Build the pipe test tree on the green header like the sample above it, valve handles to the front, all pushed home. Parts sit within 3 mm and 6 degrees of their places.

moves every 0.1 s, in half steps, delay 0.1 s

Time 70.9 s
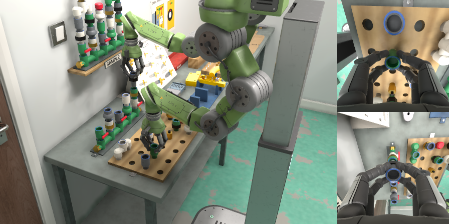C532 R460669611500600500590500456009t519488646i518514646m482515646r482486646e531621584 L487711525500600500410500544015t519515646i518484646m482486646r482514646e543646472

L487434517
L469432538
Ri501489496m501485494r501514494 L451440559
Ri501489496m501485494r501514494 L438452574
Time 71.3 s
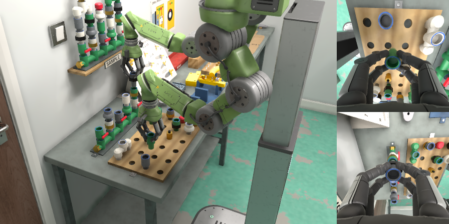C532 R460668611500600500590500456009t519488646i518514646m482515646r482486646e531621584 L481698532500600500410500544015t519515646i518484646m482486646r482514646e536643479

Ri501489496m501485494r501514494 L434462581
Ri501489496m501485494r501514494 L434468581
Ri501489496m501485494r501514494 L436468579t500493497i500511496m500511496r500488495
Ri501489496m501485494r501514494 L436468579t500492497i500513495m500513495r500487495
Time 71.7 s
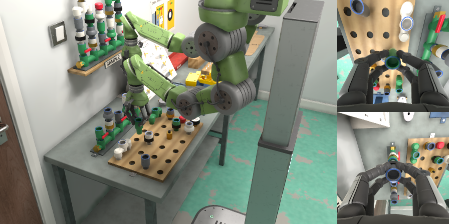C532 R459669611500600500590500456009t519488646i518514646m482515646r482486646e531621584 L467691549501600499410501544015t519515646i518484646m482486646r482514646e521638495

Ri501489496m501485494r501514494 L436468579t500491497r500486495
Ri501489496m501485494r501514494 L434468579t499491497i500514495
Ri501489496m501485494r501514495 L434468579
Ri501489496m501485494r501514495 L438472574r500488495
